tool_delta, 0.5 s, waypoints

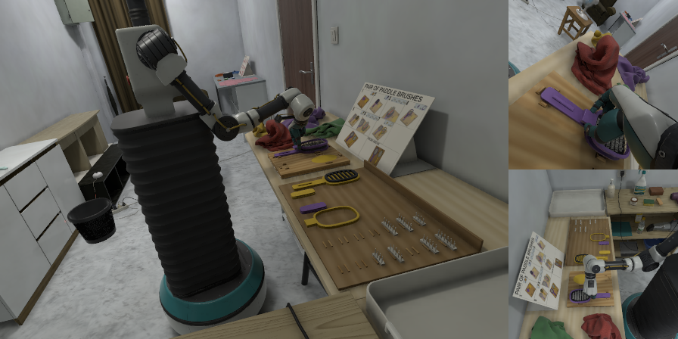R 130 468 1194, 7 100 2, -21 0 98, 12, tips 14 28 124, 16 66 125, 7 45 63, -10 43 56, -22 42 51. Base. Camera 525, -6 42 90, 99 14 0

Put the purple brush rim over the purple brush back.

R501500501499501506488t502516495i502483495m500500500r500500500l500500500 B500500500
